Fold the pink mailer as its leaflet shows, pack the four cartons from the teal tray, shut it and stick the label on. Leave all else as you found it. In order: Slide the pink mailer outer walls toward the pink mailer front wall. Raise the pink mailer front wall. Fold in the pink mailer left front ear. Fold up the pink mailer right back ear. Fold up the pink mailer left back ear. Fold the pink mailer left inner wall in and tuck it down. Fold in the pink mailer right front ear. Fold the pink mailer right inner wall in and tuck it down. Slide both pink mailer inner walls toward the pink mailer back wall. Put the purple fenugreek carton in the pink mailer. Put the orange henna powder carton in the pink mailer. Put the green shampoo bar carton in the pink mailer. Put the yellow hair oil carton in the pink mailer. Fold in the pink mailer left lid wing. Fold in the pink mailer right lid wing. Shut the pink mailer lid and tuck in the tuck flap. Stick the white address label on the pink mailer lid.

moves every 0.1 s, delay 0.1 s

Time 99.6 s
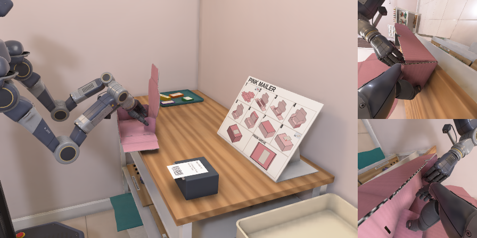C522 R459628564565574516462514591069t516502624i521586626m504585625r488586622l473588610e390629493 L444634600563575518474499596003t514454622i521435624m504435624r487435621l473435609e344629601

R507501506
hold
hold
Rt497503500
R500500500
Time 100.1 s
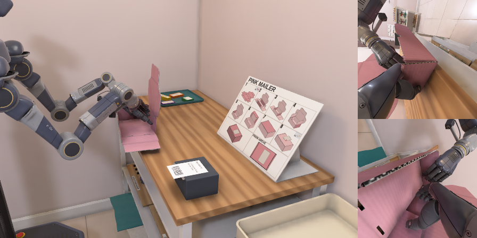C522 R462629566565574516460516590069t516502625i521586626m504585625r488586622l473588610e394626496 L444634601563575518473499596003t514454622i521435624m504435624r487435621l473435609e344629601

R494499494501501501500t496503500
R485498485503503501500
R484495476506506501500t498501499
R490491472508509502500
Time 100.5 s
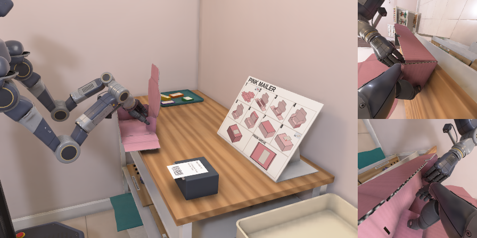C522 R457627561565574516464511593066t513504625i521586626m504585625r488586622l473588610e389630492 L444634601563575518473499596003t514454622i521435624m504435624r487436621l473436609e344629601

R496493480506507502500t501499500
R499498492t502498500
R500500499
hold
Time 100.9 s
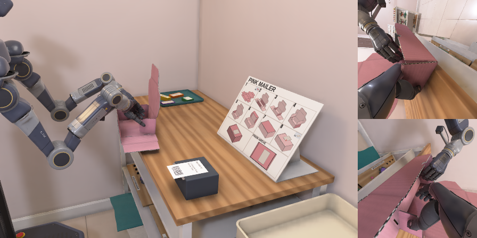C522 R456626555565574516470506595068t514503624i521586626m504585625r488586622l473588610e386632489 L444634600563575518473499596003t514454622i521435624m504435624r487435621l473436609e344629601

hold
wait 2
R501501501
hold
hold
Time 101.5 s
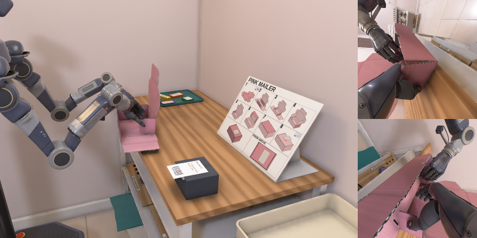C522 R456626556565574516470506595068t515502624i521586626m504585625r488586622l473588610e386632489 L444634600563575518474499596003t514454622i521436624m504435624r487435621l473436609e344629601

R503491491502503501500 L500505497499501498500t506468481i499515495m500508497r501504499
R504482483504505501500 L500498495497501497500t503485493i500507498m500504499r500502500
R501471485t500501500 L501494494t500501500i500499500m500499500r500500499
R496465490t500504500 L500491494t500502500i500498500m500498500r500499500l500499500
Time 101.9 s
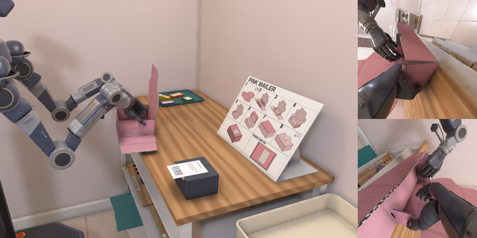C522 R458621551565574516474502596068t515502624i521586626m504585625r488586622l473588610e387632489 L445633600563576515474502597004t514455622i521436624m504435624r487435621l473435609e344629601

R496472493t500505500 L499493496t500502500i500497500m500497500r500497500l500497500
R497486497e506494507 Lt500502499i500496500m500496500r500496500l500496500
R498495499t500503500 Lt500516500i500489501m500490500r500490500l499490500
Lt501531500i500478501m500482501r500486500l500485500
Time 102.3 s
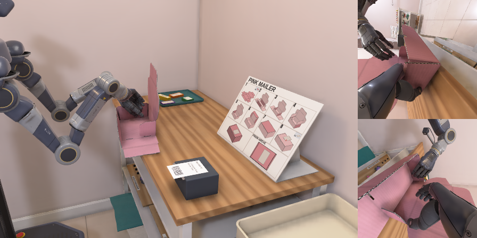C522 R456610549565574516474502596063t515507624i521586626m504585625r488586622l473588610e392628492 L445631598565574515474502597018t514462623i521429625m504429624r487429621l473430609e344629600

Lt502543499i500468499m500478501r500478501l500480500
Lt502538499i500463494m500474501r500477501l500479497
Lt501527499i500470492m500479500r500475500l500481494
Li500490497m500485499r500484499l500487495
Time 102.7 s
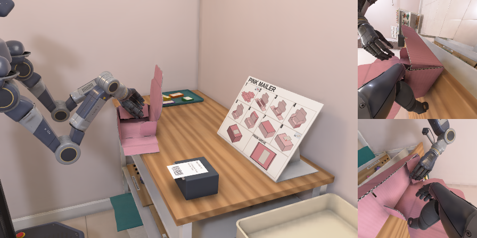C522 R456610549565574516474502596062t515508624i521586626m504585625r488586622l473588610e392628492 L445631598565574515474502597096t516508623i521387621m504399626r487402623l473405607e344629600

R499500499 Lt499504500i500505503l499492496
Li500510505m500498500l499496498
L499500499i500507503
Li500505502m500501500
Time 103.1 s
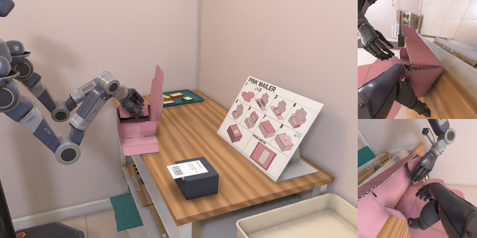C522 R456611549565574516474502596062t515508624i521586626m504585625r488586622l473588610e392628492 L445631598565574515474503597096t515512623i521392623m504393625r487393622l472397603e344629600

Li500503501
Li500502501
Li500502501
R501504495t500509500i500493500m500491500r500492500l500495500
R505512489501500500500t500512500i500489500m500488500r500488500l500491500
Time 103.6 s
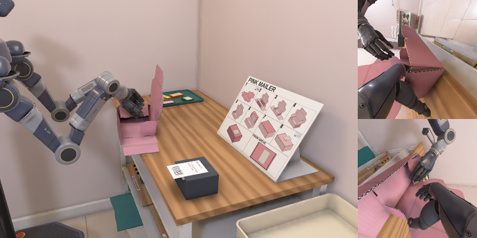C522 R456611549565574516474502596062t515508624i521586626m504585625r488586622l473588610e392629492 L445631598565574515474503597096t515512623i521394624m504394625r487393622l472396602e344629600

R507520486502500499500t500512500i500489500m500488500r500488500l499491499
R508525489502501498500t500509500i500493500m500494500r500495500l499492499
R507526494502501498500t500502500i500494500m500495500r500495500l499497500
R506524497502500499500t500502500l500495500
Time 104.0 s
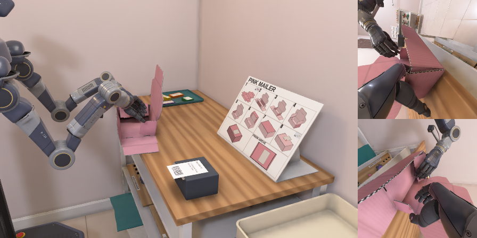C522 R460620545566573517474500597037t515521624i521574626m504573626r488574622l472576609e385633487 L445631598565574515474502597096t515512623i521395624m504394625r487393622l472396602e344629600

R503518499t500503499i500496499m500498499l500497500
R501508500t501515497i500491498m500495499
Rt500503500i500498500m500499500 Li501500500
Rt501509498i500495499m500497499
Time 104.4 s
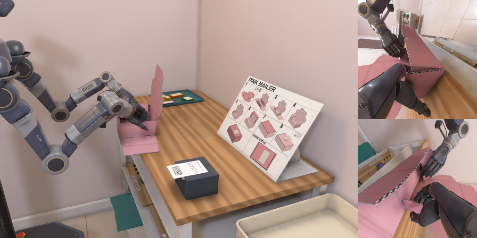C522 R461626544567572518474499597028t515526623i521568625m504569625r488570622l472573609e383634485 L445631598565574515474502597096t515512623i521395624m504394625r487393622l472396602e344629600

Rt499493502i500505501m500503501
hold
hold
R499499499m500501500
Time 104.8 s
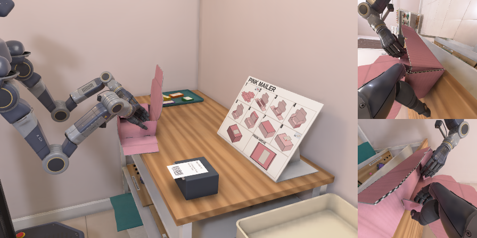C522 R461626544567572518474499597029t515525624i521569625m504570626r488570622l472573609e383634485 L445631598565574515474502597096t515512623i522395624m504394625r487393622l472396602e344629600

hold
hold
Rt501506500i500495500m500495500r500495500l500496500 Li499499500
Rt501507500l500495500
Ri500494500m500495500r500494500l500495500
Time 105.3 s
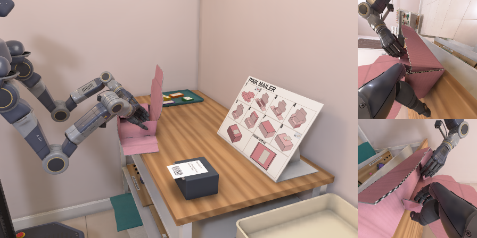C522 R461626544567572518474499597024t515528625i521567626m504567626r488567622l472570609e383634485 L445631598565574515474502597096t515512623i521394624m504394625r487393622l472396602e344629600

Rt500505500i500494500m500494500r500494500l500495500
Rt500505500i500494500m500494500r500494500l500495500
Rt500505500i500494500m500494500r500494500l500495500
Rt500505500i500494500m500494500r500494500l500495500
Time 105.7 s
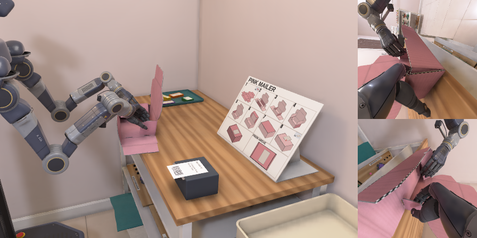C522 R461626544567572518474499597012t515533625i521561626m504561626r488561622l472564609e383634485 L445631598565574515474502597096t515512623i521395624m504394625r487393622l472396602e344629600

Rt500505500i500494500m500494500r500494500l500495500 Li501499499
Rt499505500i500494500m500494500r500494500l500495500
Rt500506500i500494500m500494500r500495500l500495500
Rt500508497i500495498m500497498r500498499l500492500
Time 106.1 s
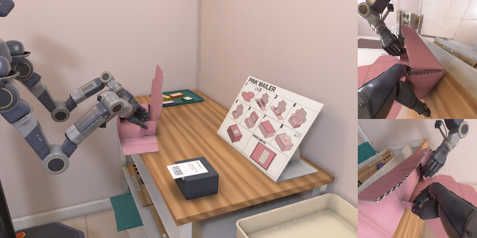C522 R461626544567572519474499597001t515538625i521553626m504554626r487554623l472558609e383634485 L445631598565574515474502597096t515512623i521397625m504394625r487393622l472396602e344629600

Rt503525489i499488494m501494496r501495498l500493500 Li500496498
Rt505539478i498481490m501490494r501493497
Rt506541474i498479488m501489493r501493497 Li500495498
Rt506540475i498477488m500488493l500498500 Li501495498
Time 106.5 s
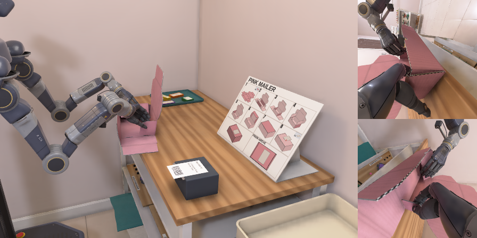C522 R461626544567572519474499597000t516541624i522553625m505553625r487554622l472551609e383634485 L445631598565574515474502597096t515512623i521396625m504394625r487393622l472396602e344629600

Rr501492497 Li501495498
Rt505538476i498476487r501493497
Ri498475487m503488494
hold
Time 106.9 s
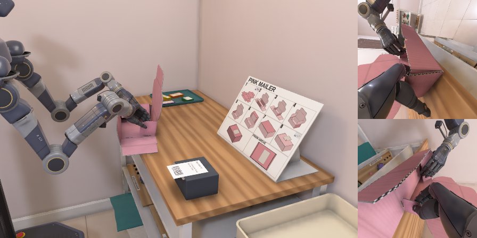C522 R461626544567572518474499597000t515542623i521554626m502553625r487553622l472549609e383634485 L445631598565574515474503597096t515512623i521394624m504394625r487393622l472396602e344629600

hold
R496502501500506498500
R493505503500512496500
R492508504500511496500
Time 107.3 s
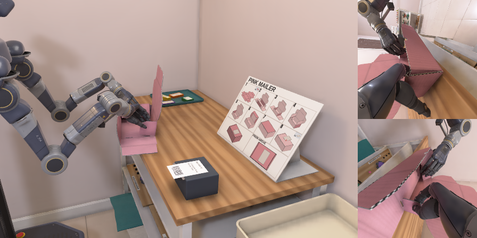C522 R460627545570570512482500598000t516542623i521554626m506553625r487553622l472549609e380636484 L445631598565574515474502597096t515512623i521394624m504394625r487393622l472396602e344629600

R494508504500507497500 Li501498499
R496509503501504499500
R497509501501503501500
R498510499
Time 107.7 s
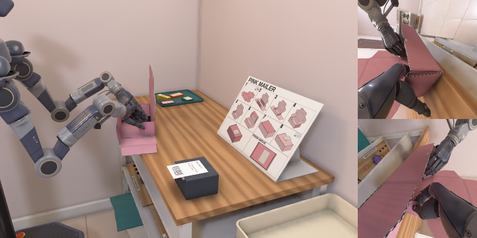C522 R459628547573567508490499599000t516542623i521554626m506553625r487552621l472549609e376637483 L445631598565574515474503597096t515512623i521395624m504394625r487393622l472396602e344629600

R499511499
hold
R500510499
Li500497499
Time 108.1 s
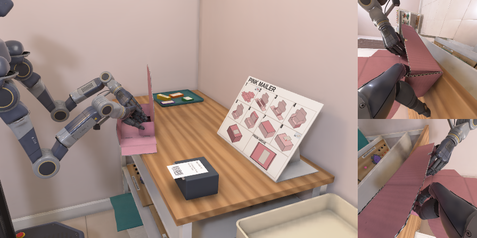C522 R459629547574567508491499600000t516542623i521554626m506553625r487552621l472549609e375637483 L445631598565574515474502597096t515512623i521395624m504394625r487393622l472396602e344629600

hold
Lt500496501i499500500m500505500r500504500l500503502
R500510498498500505500t505537478i498474486 L500498499i500501500r500505500
R500509498498500507500 L501496500t500496501i500502501m500506500r500505500l500504502
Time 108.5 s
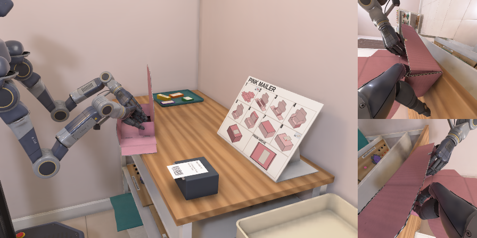C522 R459629547573568508491499600000t515542623i521554626m506553625r487552621l472549609e375637483 L445631598565574515474502597096t515509624i521394624m504397625r487397622l472398604e344629600

R500509499498500509500 L502497504500502500500t500494501i500503501m500501500r500504500l500503502
R500509499498500509500 L503499508500503500500t500482503i500509503m500503501
R500509498498500509500 L504499511500504500500t501469502i499517504m500506501
R500509498497500509500 L503499510500503501500t501467501i499519505m500508501
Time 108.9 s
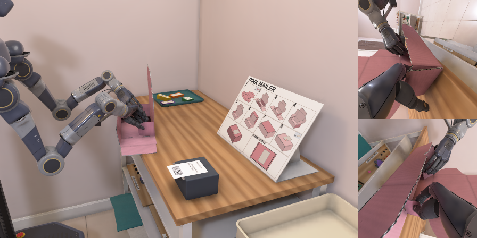C522 R459629547566574507491499600000t515542623i520554626m506553625r487551621l472549609e379636486 L446630601566574512479503598078t515492627i521397625m504401626r487401622l472402606e346627603

R500509499497500509500 L498500505499496503500t501480499m500507500r500501500
R499509499498500509500 L492500501498488505500t499524497i501503499m500497499
R499510498498500509500 L488500499498484506500t499531498m500495499
R499510498498500509500 L486501498499483507500m500495499
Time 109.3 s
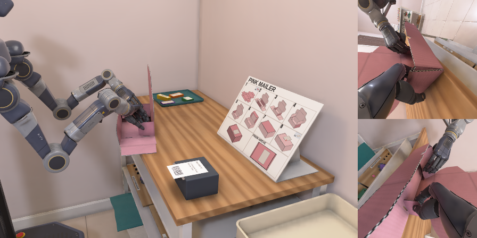C522 R459629547559580505490500600000t515542623i520554626m506553625r487551621l472549609e383634488 L443630601559578518466504594079t515494626i520399625m504402625r487401622l472402606e345628601

R499510498497500510500 L487501496498484507500i502504500m500497500e492506495
R499510499497500509500t507537478i499473486m499488494 L488501494498484507500i502506501
R498510499498500507500 L488501494498484507500i502506501
L488501493498484507500i501507502m501502500
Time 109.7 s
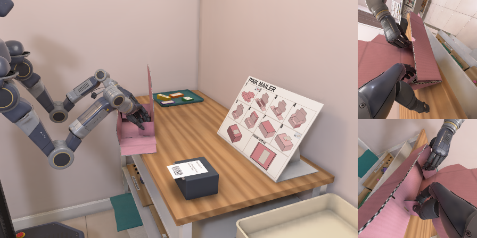C522 R459629547552585504491501600000t515542623i520554626m507553624r488551621l472549609e387632490 L438630599546584528444503583091t515504625i521399624m503398625r487401622l472402606e342631599

L489501492498484507500i501507502m501503500
L490501492498484507500m501504500
L491501491498484507500i501506502m501504500
L492501490498484507500
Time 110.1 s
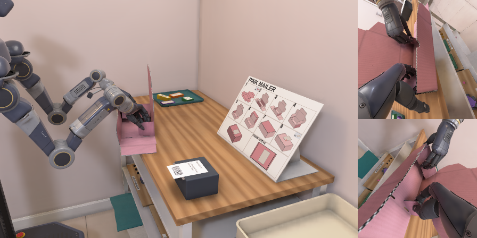C522 R459629547552585504491501600000t515542623i520554626m507553624r488551621l472549609e387632490 L433630596530589534426499567089t515505625i522403625m504399625r487400621l472402606e343632596

Ri498473485m498487493 L494501490498484507500i500504501m500504501
L497500491498484508500m500505501
L499500491498484508500i499500500
L501501491498484507500i499497500r501502501
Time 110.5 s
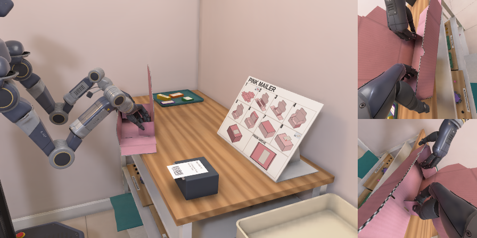C522 R459629546552585504491501600000t515542623i521554626m507552624r488551621l472549609e387632490 L431629591513592536413494548086t515505624i522406626m504401625r487400621l472402606e347630595

L503501492498484507500i499496500
L505501493497484508500i500497499
L506501494497483508500
Rt508538477 L505502495498484507500m500499500r499503501
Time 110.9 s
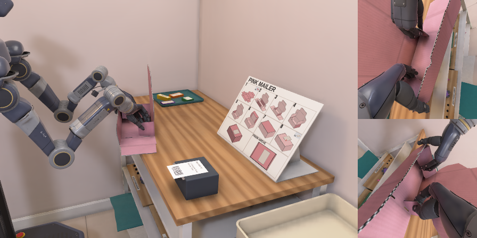C522 R459629546552585504491501600000t515542624i521553626m507552624r488551621l472549609e387632490 L433629588496594533405486527087t515505624i521402626m504404626r489400621l472402606e355626594

L503502498499490505500m500498500
Lm500497500
Lr498502500
Lr497502500
L499503502500499501500t500498500
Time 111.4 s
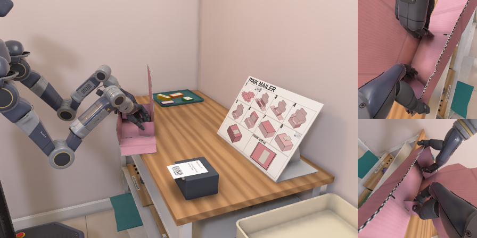C522 R459629546552585504491501600000t516542624i521553626m507552624r488551621l472549609e387632490 L434629586491594532403484520090t515506624i521402625m504401626r489401621l472402606e358625593

R497511499 L500502502499501497500
R497512499 L500500501498504493500t500497501r497503501
Rt506539476i497476488m498489495 L501498500498505491500r497502501
R496513499 L502498499498506491500r498501501
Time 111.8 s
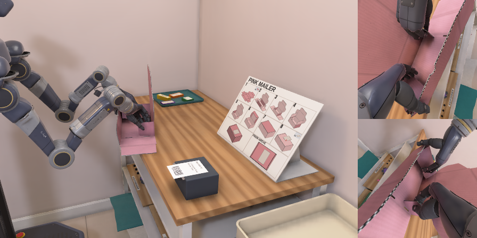C522 R459629547552585504491501600000t516542623i521554626m507552624r488551621l472549609e387632490 L434628586501595530404493526089t515505624i521402625m504401626r486403622l472402606e354628593

L503499499498504494500r500499500
L505499500t500498500r501498500
L506500501500500501500r502498499
L506501501500499503500
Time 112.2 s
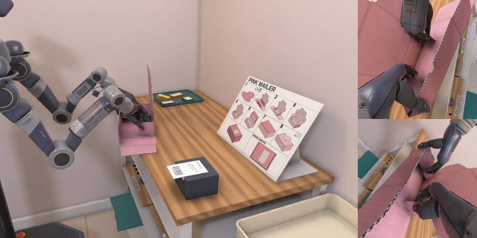C522 R459629547552585504491501600000t515542623i522554626m505553625r488551621l472549609e387632490 L436628587506596529404498529087t516504625i521402625m504401626r487401622l472402606e353628593

L504503502501495507500
L502505503502492511500t499499500
L501506503501490512500t499499500
L502505505499489511500
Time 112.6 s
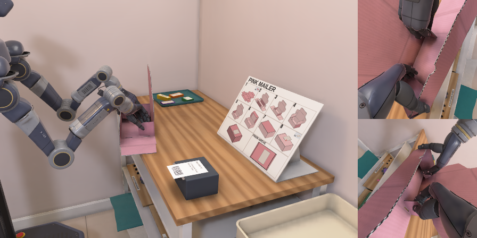C522 R459629546552585504491501600000t515542623i522554626m505553625r487551621l472549609e387632490 L437630588490595530403484519089t516506624i521402625m504401626r488400621l472402606e359624593

L502504506497488509500
L501504507496487506500t499496501r499502501
L501503505497491504500
L500502503t499495501
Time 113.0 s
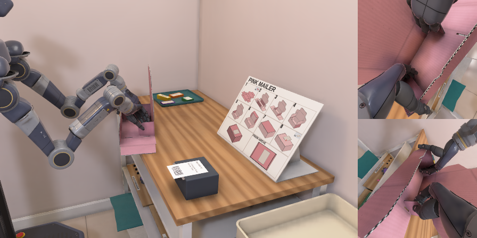C522 R459629546552585504491501600000t515542623i522554626m505553625r487551621l472549609e387632490 L437630589477595523403476505091t515508623i521402625m504401626r487401622l474400605e364621593

Lt499494502
Lt499493502l497501501
L499502503500500500500l496501501
L493500505501506497500t499491502
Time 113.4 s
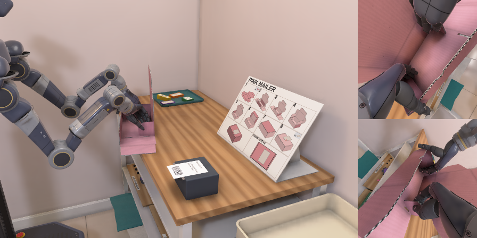C522 R459629546552585504491501600000t515542623i522554626m505553625r487551621l472549609e387632490 L436630589477595523403476505092t515508624i521402625m504401626r487401622l474400604e364621593

L487499508502512495500t500491502l496502501
L486499510502515494500l496502501
L488500510502516493500t501501499l496503502
L491501510503515493500t501504499l496504502
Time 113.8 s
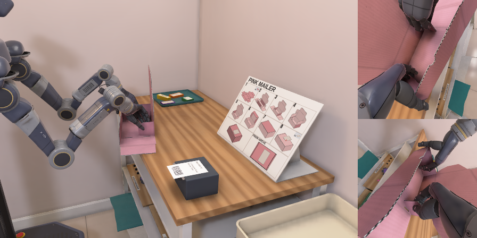C522 R459629546552585504491501600000t515542623i522554626m505553625r487551621l472549609e387632490 L432630592492595530405484526083t515500626i521402625m504401626r487401622l472399604e355626595

L494501510503515493500t500505499
L496501511502516493500
L497501512502516492500r501500500l498505502
L500502512503515492500
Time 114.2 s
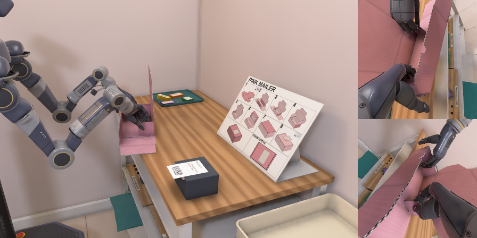C522 R459629546552585504491501600000t515542623i522554626m505553625r487551621l472549609e387632490 L431631596510594533413492549088t515505625i521402625m504401626r488401622l471401605e348630596

L504501512503515492500l498504502
L506501512502515493500r500500499
L506501513502515493500r499500499l497503501
L507501513503515492500l498504502
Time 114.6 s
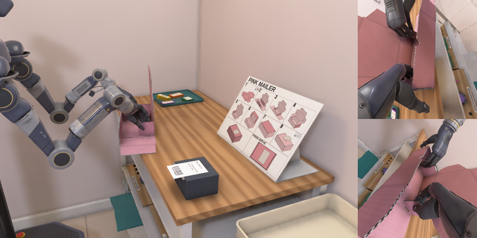C522 R459629546552585504491501600000t515542623i522554626m505553625r487551621l472549609e387632490 L434631601528591532427498569088t515505625i521402625m504401626r488401621l472403606e344630597

L508501513503515492500r499500500
L509500512502516493500l498503501
L510500512502516493500r499501501l498501500e499494511
L510501512502515492500l498499499
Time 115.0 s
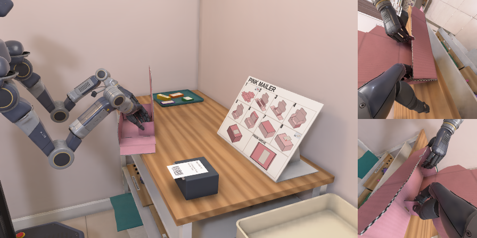C522 R459629546552585504491501600000t515542623i522554626m505553625r487551621l472549609e387632490 L439631605545585526447502585088t515505625i521402625m505401626r487400621l472404606e344629601

L511501512502515492500
L511500511503516493500m499501500r500502501l499499499
L511499510503516493500m499502500l499499499
L511500509503516492500r500503501l501500500
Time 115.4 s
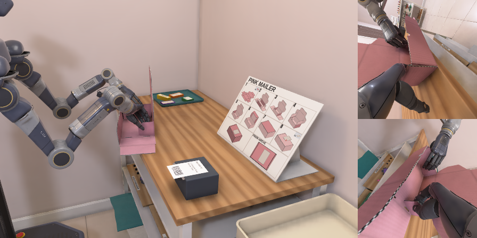C522 R458629546552585504491501600000t515542623i522554626m505553625r487551621l472549609e387632490 L444631608559579516470503595090t515505625i521401625m504400625r487400622l470403605e346625605

L510500509502515493500r500502500l502499500
L506501506501509496500m500502500r500500499l502498500
L502501505501503498500l501499500
Rr501495498l501499499 Li499503502
